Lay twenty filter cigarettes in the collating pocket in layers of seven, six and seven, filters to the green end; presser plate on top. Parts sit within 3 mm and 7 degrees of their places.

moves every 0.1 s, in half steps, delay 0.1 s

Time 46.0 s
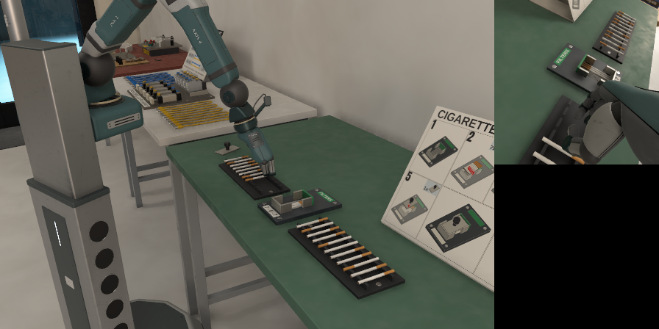C523 R510636561511587549535543417005t518533607i518561608m506544574e449503575

R485522539502500500500
R493520519
R499516506
R500510502
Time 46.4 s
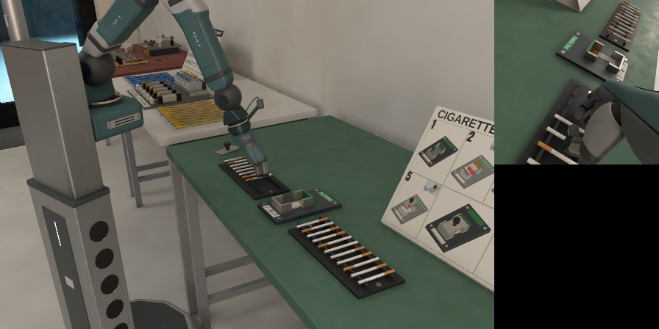C523 R507640567511586550535544417005t518533607i518561608m506544574e450504577

hold
hold
hold
R502512500
R502524502
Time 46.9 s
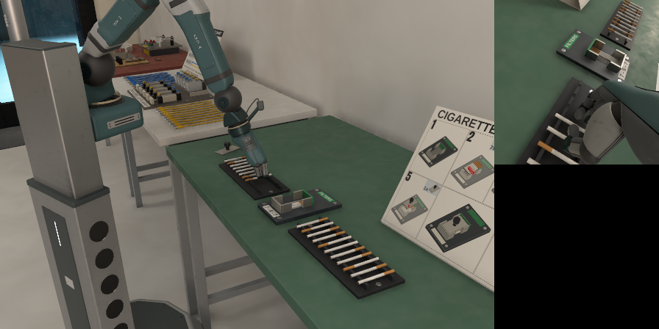C523 R507641567511586550535544417005t518533607i518561608m506544574e451505577

R500524502
R500518500
R500512500
R500508500
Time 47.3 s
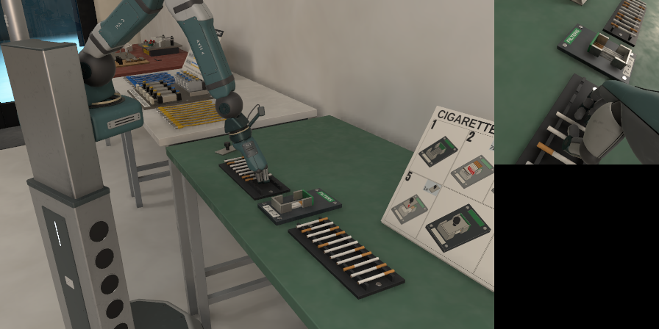C523 R508645567511586550535544417005t518533607i518561608m506544574e454508576

hold
hold
Rt500504500i501495500
hold
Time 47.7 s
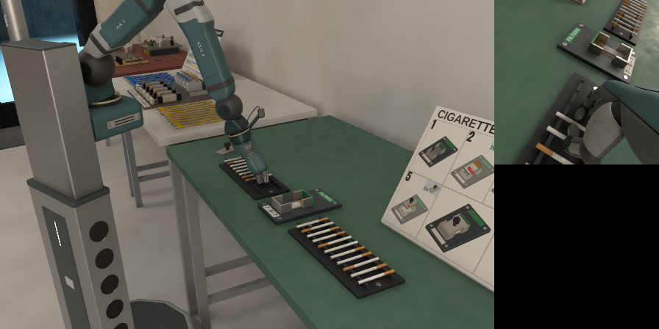C523 R508646567511586550535543417004t518533607i518561608m506544574e454509575

Ri500495500
Rt500502500i500495500
Rt500502500i500495500
Rt500502500
